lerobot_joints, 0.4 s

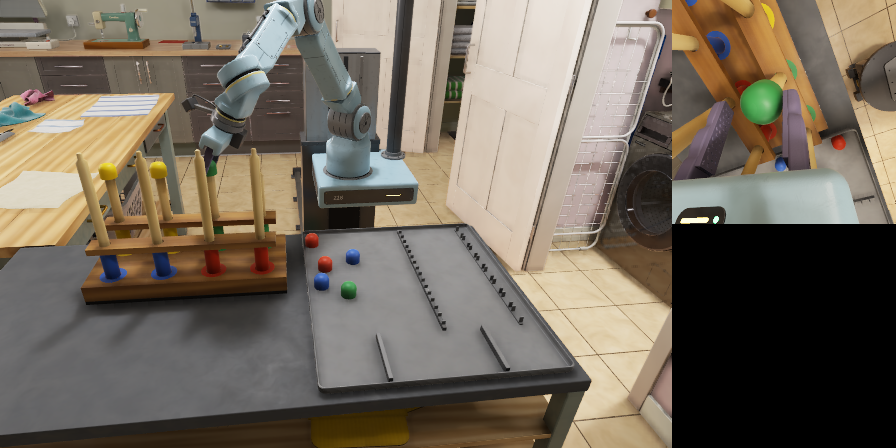R joints 42 32 17 83 -60 77 -108, 514 -368 1113, -12 -42 -90, -97 25 1, 47. Torso joints 548. Base. Camera 1456 -221 1478, -86 11 -49, 12 99 1
{"j1.pos": 41.9, "j2.pos": 32.5, "j3.pos": 17.1, "j4.pos": 83.0, "j5.pos": -60.2, "j6.pos": 76.9, "j7.pos": -108.2, "grip.pos": 65, "t1.pos": 548.5, "forward.pos": 0.0, "left.pos": 0.0, "turn_left.pos": 0.0}

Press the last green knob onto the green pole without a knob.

{"j1.pos": 43.5, "j2.pos": 28.4, "j3.pos": 17.1, "j4.pos": 85.6, "j5.pos": -58.9, "j6.pos": 77.3, "j7.pos": -110.5, "grip.pos": 65, "t1.pos": 548.4, "forward.pos": 0.0, "left.pos": 0.0, "turn_left.pos": 0.0}
